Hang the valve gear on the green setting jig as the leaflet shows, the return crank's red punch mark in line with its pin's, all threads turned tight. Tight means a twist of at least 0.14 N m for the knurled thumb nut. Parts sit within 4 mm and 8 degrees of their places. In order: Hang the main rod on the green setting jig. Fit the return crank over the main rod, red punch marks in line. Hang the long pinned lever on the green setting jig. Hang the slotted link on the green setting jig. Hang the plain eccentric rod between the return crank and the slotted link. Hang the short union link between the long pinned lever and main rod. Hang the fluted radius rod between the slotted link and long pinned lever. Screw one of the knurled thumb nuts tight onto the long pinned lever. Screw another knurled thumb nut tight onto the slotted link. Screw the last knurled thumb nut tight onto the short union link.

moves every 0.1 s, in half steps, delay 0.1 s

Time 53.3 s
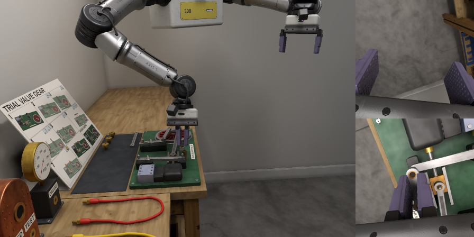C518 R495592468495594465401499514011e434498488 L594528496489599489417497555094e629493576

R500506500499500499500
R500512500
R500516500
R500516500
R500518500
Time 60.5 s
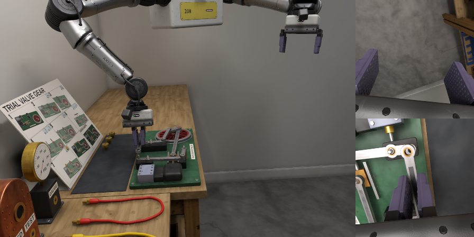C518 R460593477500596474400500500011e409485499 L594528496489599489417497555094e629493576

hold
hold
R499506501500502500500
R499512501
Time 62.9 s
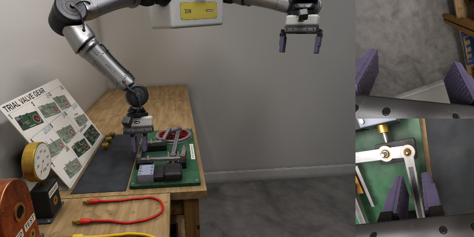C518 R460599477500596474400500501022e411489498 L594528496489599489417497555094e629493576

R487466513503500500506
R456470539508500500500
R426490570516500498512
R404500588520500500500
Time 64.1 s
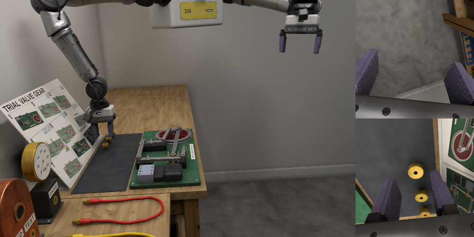C518 R422598512500600499400500501044e394475512 L594528496489599489417497555094e629493576

R500512500
hold
hold
hold
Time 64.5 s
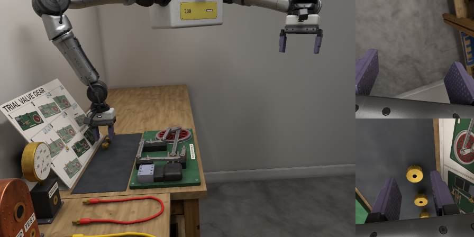C518 R422600512500600500400500501044e395476511 L594528496489599489417497555094e629493576

R499516499
R501530499500498500500
R503536500
R500528500
R497516500
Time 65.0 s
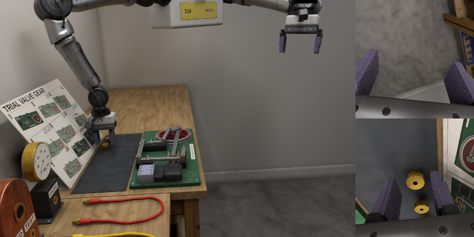C518 R422605512500600500400500500044e398482509 L594528496489599489417497555094e629493576

R500506500
hold
R503500500500500500460
R500500500500500500460
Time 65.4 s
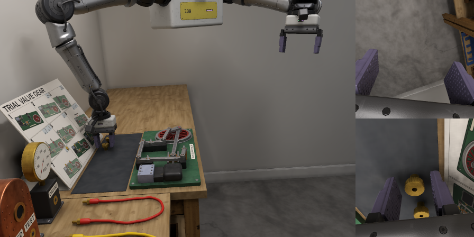C518 R422607512500600500400500500044e398482509 L594528496489599489417497555094e629493576

R500500500500500500460
hold
R500500500500500500464
hold
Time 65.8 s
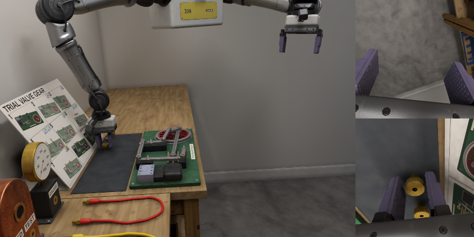C518 R422607512500600500400500500026e398482509 L594528496489599489417497555094e629493576

hold
hold
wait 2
R500480500
R501456496
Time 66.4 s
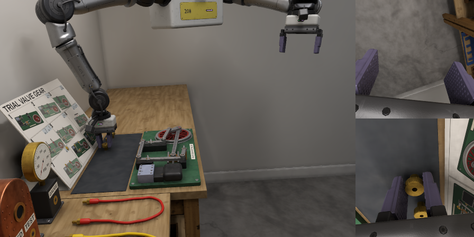C518 R422606512500600500400500500025e397481509 L594528496489599489417497555094e629493576

R513428484500494500500
R527416470500486500500
R548432449500474500500
R566462430501466499500
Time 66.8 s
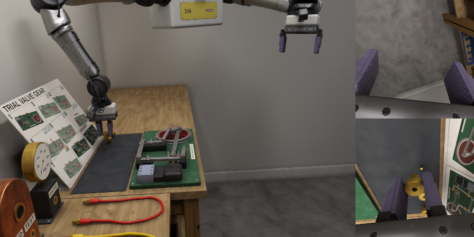C518 R427591506499600499400499490025e392471514 L594528496489599489417497555094e629493576

R583486416501460499500
R587496409500456500500
R587500409500456500500e548534449
R587500409499456501500
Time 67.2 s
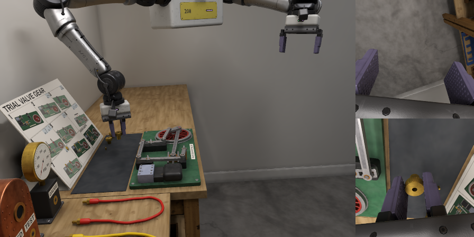C518 R444589489500600501408500462025e399477506 L594528496489599489417497555094e629493576

R586498407497456500500
R583502416500458500500
R570500426500464500500
R558500439499470499500
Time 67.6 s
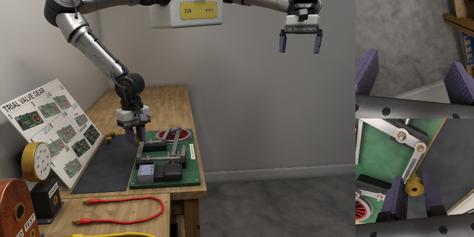C518 R461589471500600500422500437025e411483496 L594528496489599489417497555094e629493576

R536504460499480499500
R524506476500488500500
R510506490
R503506497
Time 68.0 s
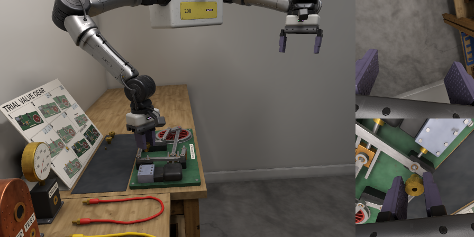C518 R467590465500600500429500429025e417486493 L594528496489599489417497555094e629493576

hold
hold
hold
R500508500
R500516500
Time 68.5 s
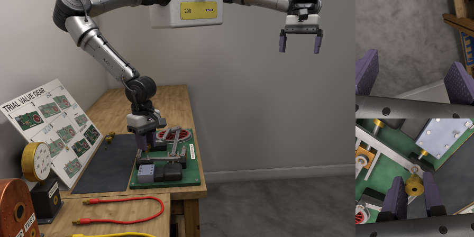C518 R467591466500600500429500429025e417486493 L594528496489599489417497555094e629493576

R500520500
R500516500
R500512500
R500510500
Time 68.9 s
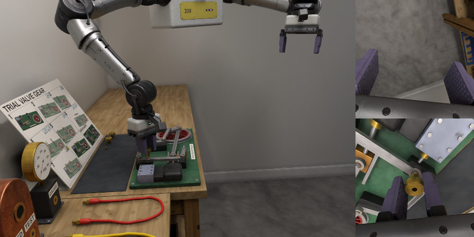C518 R467594466500600500429500429025e419488492 L594528496489599489417497555094e629493576

hold
hold
R500502500499526499500
R500502500499556499500
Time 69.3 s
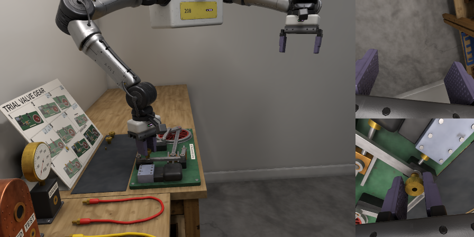C518 R467595466500600500428500430025e419488492 L594528496489599489417497555094e629493576

R500502500500588500500
R500502500500612500500e499502501
R500502500500624500500
R500502500500626500500
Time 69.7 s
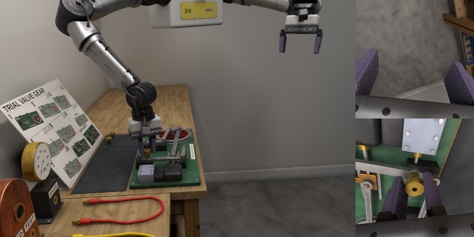C518 R467595466500600500401500488025e418489493 L594528496489599489417497555094e629493576

R500502500500628500500
R500502500501628499500
R500502500500628497500e497504503
R501502499499628499500
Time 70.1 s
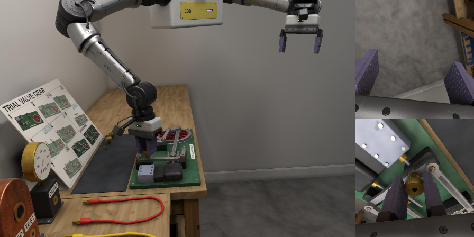C518 R467595466500600500429500570025e417490494 L594528496489599489417497555094e629493576

R501502499500626500500
R501502499500628500500
R501502499499628499500
R500502500500626497500e497504503
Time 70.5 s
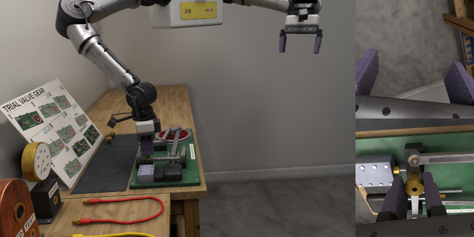C518 R467595465500600499510501600025e416492495 L594528496489599489417497555094e629493576

R500502500500626497500
R500502500500628500500
R500502500500628500500
R500502500501628499500
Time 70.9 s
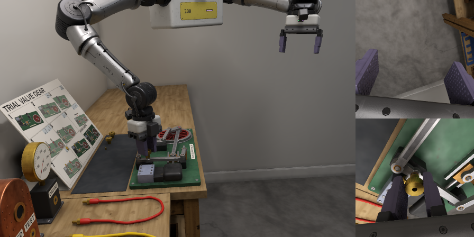C518 R467595465500600499584501555025e416493496 L594528496489599489417497555094e629493576

R500502500501628499500e500506503
R500502500500628497500
R500502500499626499500
R500502500499626499500
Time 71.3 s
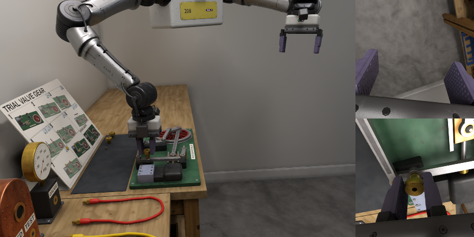C518 R467595465500600499595500469025e415494497 L594528496489599489417497555094e629493576

R500502500500628497500e497504503
R500500500500622497500
R500500500499602499500
R500502500500576500510
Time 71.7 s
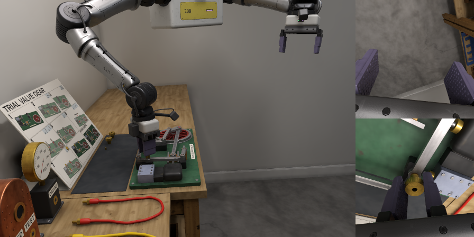C518 R467595465500600499538499407025e414495498 L594528496489599489417497555094e629493576

R500502500500542500506
hold
hold
R500498500500494500500
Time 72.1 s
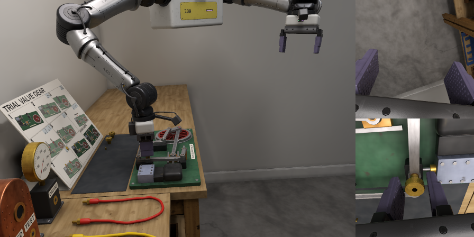C518 R467595465499600499512500401031e414496498 L594528496489599489417497555094e629493576

R500498500500468500500
R500498500500436500500
R500500500500406500500
R501500499500386500500e504490493
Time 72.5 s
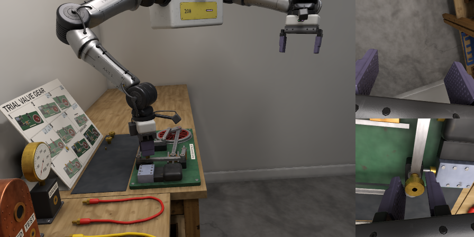C518 R467595466500600499541500409031e414495498 L594528496489599489417497555094e629493576

R501500499500376500500
R501498499500374500500
R499500501500374500500
R500500500500374500500
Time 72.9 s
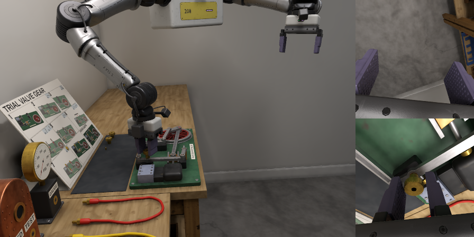C518 R467595465500600499596500473031e415494497 L594528496489599489417497555094e629493576

R500500500499374501500e504488493
R500500500499374501500
R500500500500374500500
R500500500500374500500
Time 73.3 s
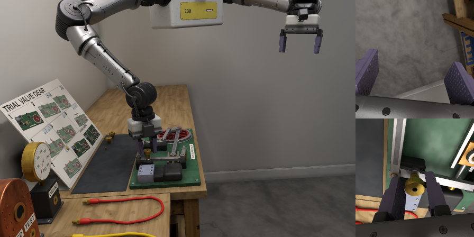C518 R467595465500600499582500558031e416492495 L594528496489599489417497555094e629493576

R500500500500374500500
R500500500499374501500
R500500500499374501500e507492493
R503500500500374500500
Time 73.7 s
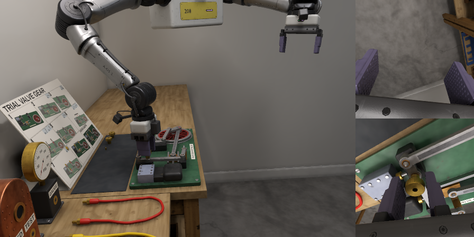C518 R467595465501600499506501600031e417491495 L594528496489599489417497555094e629493576

R500500500500374500500
R499502501499372501500
R499500501499374501500
R501500499500374500500e507492493
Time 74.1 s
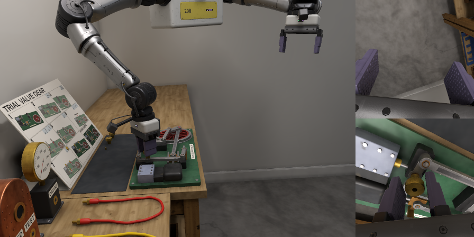C518 R467595466500600499426501567031e417490494 L594528496489599489417497555094e629493576

R501500499500374500500
R499500499499378501500
R499500501499392501500
R500500500500414500469
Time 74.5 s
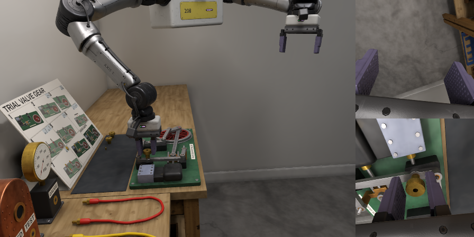C518 R467595465500600500401500487031e418489493 L594528496489599489417497555094e629493576

R500498500500450500500
R500500500500480500500
hold
hold
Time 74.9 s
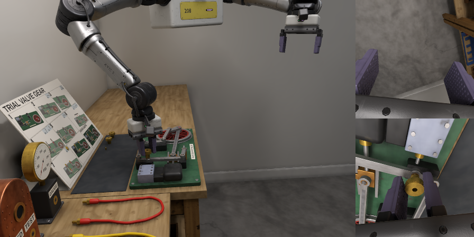C518 R467595465500600500410500457025e419489493 L594528496489599489417497555094e629493576

hold
R500500500500506500500
R500500500500532500500
R500500500500564500500e501500499
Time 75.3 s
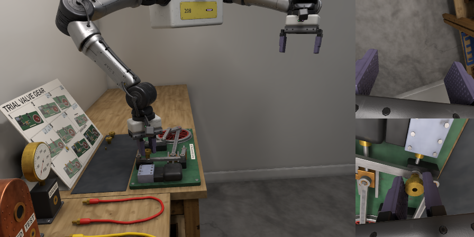C518 R467595465500600500406500465025e418489493 L594528496489599489417497555094e629493576

R500500500500594500500
R500500500501614499500
R500500500501624499500
R500500500501626499500
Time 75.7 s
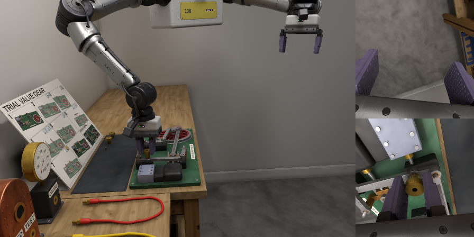C518 R467595465500600500407500538025e418490494 L594528496489599489417497555094e629493576

R500500500501626499500e497504503
R500500500501626499500
R500500500500628500500
R500500500500626500500
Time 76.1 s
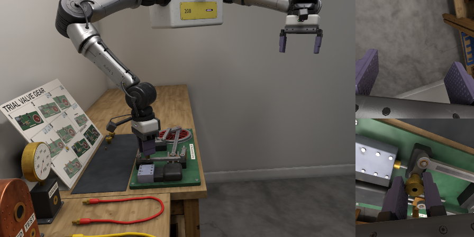C518 R467595465500600500471500596025e417491494 L594528496489599489417497555094e629493576

R500500500500626500500
R501502499500626500500e497500503
R501502499499628499500
R501502499499628499500
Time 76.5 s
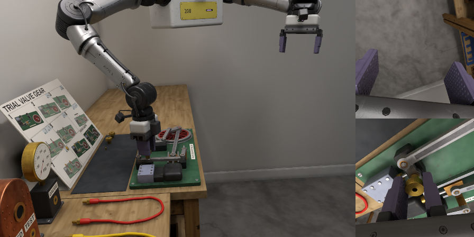C518 R467595466500600499557501582025e416492495 L594528496489599489417497555094e629493576

R501502499500626497500
R501502499500626497500
R501502499500626500500e500506503
R501502499501626499500
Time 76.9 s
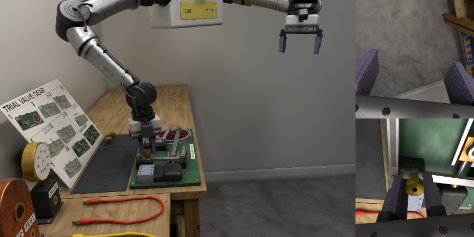C518 R467595466500600499600500507025e415494496 L594528496489599489417497555094e629493576

R500502500500626497500
R499502499499626499500
R499502499499626499500e499504501
R499502499500624500500
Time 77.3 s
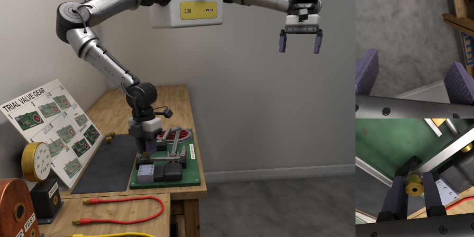C518 R467595466500600499568500427025e415495497 L594528496489599489417497555094e629493576

R499502499500608500500
R499502499499586499510
R499502499499550499507
R499502499500520500500
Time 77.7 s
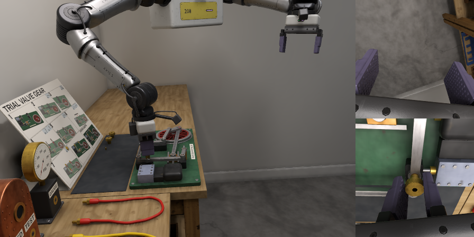C518 R467595465500600499514499401030e414496498 L594528496489599489417497555094e629493576

R500500500500504500500
hold
hold
hold
hold
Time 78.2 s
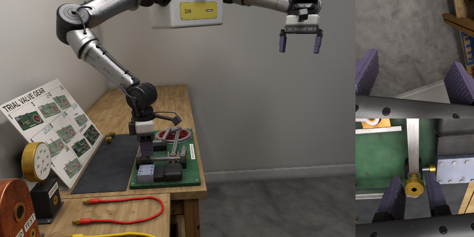C518 R467595465500600499512499401032e414496498 L594528496489599489417497555094e629493576

hold
R500500500500468500500
R500500500500434500500
R500500500500402500500
R500500500500386500500e504490493
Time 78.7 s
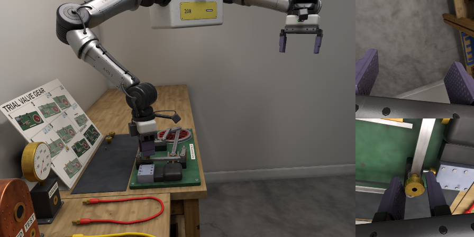C518 R467595465500600499550499413032e414495498 L594528496489599489417497555094e629493576

R501500499500376500500
R501500499499374501500
R501500501499374501500
R500500503500372500500
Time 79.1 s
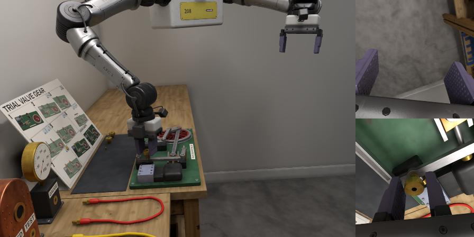C518 R467595466500600499599500483032e415494497 L594528496489599489417497555094e629493576

R499500499500374500500e504490493
R499500499500374500500
R501500499499374501500
R501500501499374501500
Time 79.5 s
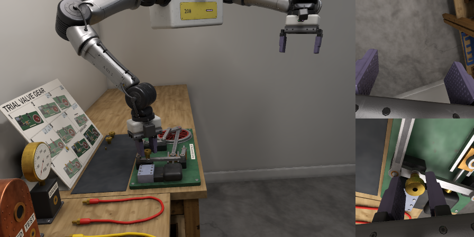C518 R467595465501600499575500566032e416492496 L594528496489599489417497555094e629493576

R501500501499374501500
R500500500500372500500e507492493
R499500499501372501500
R500498497499374501500
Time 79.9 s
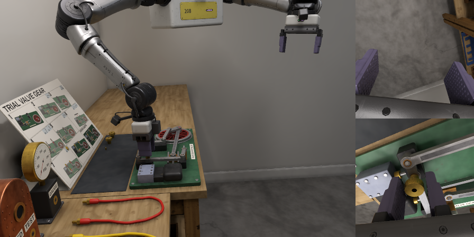C518 R467595465501600500495500600032e417491495 L594528496489599489417497555094e629493576

R500500500499374501500
R499500501499374501500
R500500500500374500500
R500500500500372500500e508492491
